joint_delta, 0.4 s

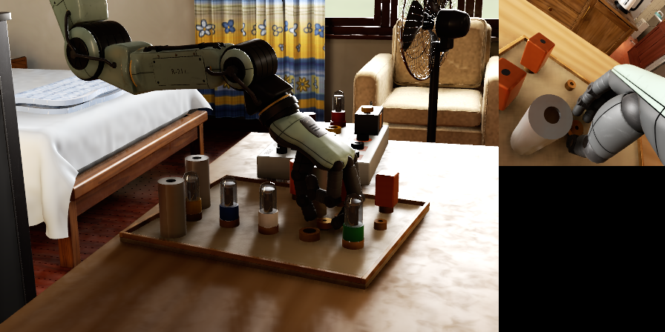R joints 20 20 77 5 -60 -8, 691 -182 35, 0 0 -100, 98 -22 0, 31, tips 20 31 148, 30 81 150, 8 81 150, -14 48 79. Torso joints 737. Camera 911 -1252 433, -29 91 -28, 95 30 -2

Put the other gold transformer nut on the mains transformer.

R500499488501514498485t500506501i500490500m500491500r500500500
